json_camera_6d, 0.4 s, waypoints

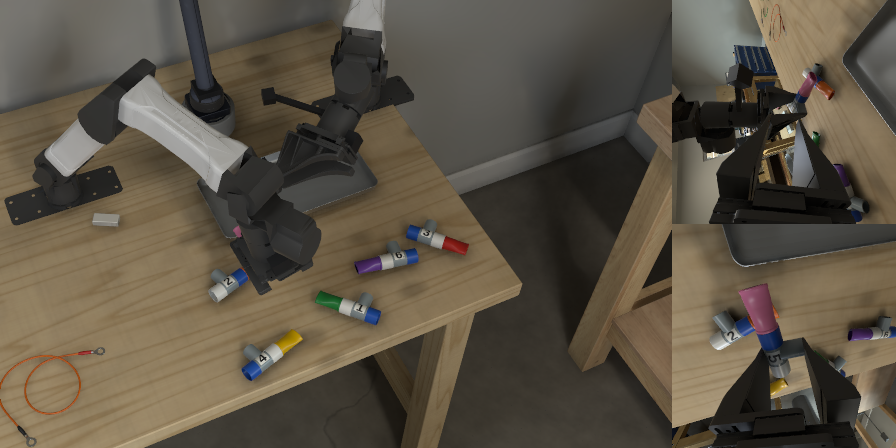R -113 48 1565, 13 50 86, 86 -49 15, 45. L -89 -76 1560, -47 87 -17, 30 34 89, 34. Camera 2139, 4 -62 -78
{"right": {"position": [-0.113, 0.048, 1.565], "rotation": [-0.494, -0.716, 0.494, 0.859, -0.488, 0.152], "gripper": 0.045}, "left": {"position": [-0.089, -0.076, 1.560], "rotation": [-0.832, -0.367, 0.416, 0.296, 0.341, 0.892], "gripper": 0.034}}

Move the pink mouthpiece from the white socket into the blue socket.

{"right": {"position": [-0.074, 0.054, 1.588], "rotation": [-0.975, -0.137, 0.175, 0.213, -0.801, 0.559], "gripper": 0.040}, "left": {"position": [-0.090, -0.076, 1.561], "rotation": [-0.832, -0.368, 0.415, 0.294, 0.341, 0.893], "gripper": 0.034}}
